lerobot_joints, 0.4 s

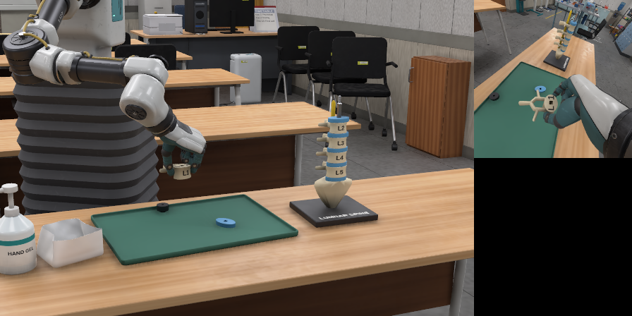R joints 3 64 81 104 -72 -41, 383 -471 174, -18 31 -93, 84 54 1, 22, tips 15 22 124, 15 71 125, 7 45 63, -10 42 56, -22 41 51. Torso joints 387. Base. Camera 750 -1818 575, -17 95 -26, 98 18 1
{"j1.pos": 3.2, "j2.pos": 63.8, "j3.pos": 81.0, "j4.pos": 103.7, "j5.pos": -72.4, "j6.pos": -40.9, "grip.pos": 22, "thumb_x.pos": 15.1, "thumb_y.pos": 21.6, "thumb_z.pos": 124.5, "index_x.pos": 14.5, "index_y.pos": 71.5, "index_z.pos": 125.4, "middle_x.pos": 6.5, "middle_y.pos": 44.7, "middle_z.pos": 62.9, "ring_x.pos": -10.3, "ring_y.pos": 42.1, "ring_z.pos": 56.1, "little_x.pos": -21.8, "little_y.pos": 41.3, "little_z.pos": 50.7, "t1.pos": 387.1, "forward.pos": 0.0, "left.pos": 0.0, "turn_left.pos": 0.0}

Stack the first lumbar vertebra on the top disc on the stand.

{"j1.pos": 26.5, "j2.pos": 51.6, "j3.pos": 82.3, "j4.pos": 86.1, "j5.pos": -88.9, "j6.pos": -25.3, "grip.pos": 7, "thumb_x.pos": 16.0, "thumb_y.pos": 33.5, "thumb_z.pos": 122.4, "index_x.pos": 16.0, "index_y.pos": 59.8, "index_z.pos": 123.2, "middle_x.pos": 6.6, "middle_y.pos": 44.7, "middle_z.pos": 62.8, "ring_x.pos": -10.0, "ring_y.pos": 41.5, "ring_z.pos": 56.4, "little_x.pos": -21.1, "little_y.pos": 40.4, "little_z.pos": 51.3, "t1.pos": 387.1, "forward.pos": 0.1, "left.pos": -0.1, "turn_left.pos": 0.0}
